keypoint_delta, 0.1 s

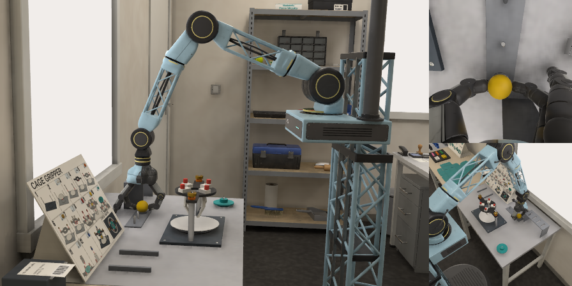R -263 554 1850, 0 100 -1, -100 0 5, 41, tips 0 -34 158, 30 102 174, 0 30 160, -30 101 174. Base. Camera 574, 0 15 99, 100 -3 0

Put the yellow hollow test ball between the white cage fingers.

R500489500485499501515499499t500506498i500498501m500490497r500496501 B500500500
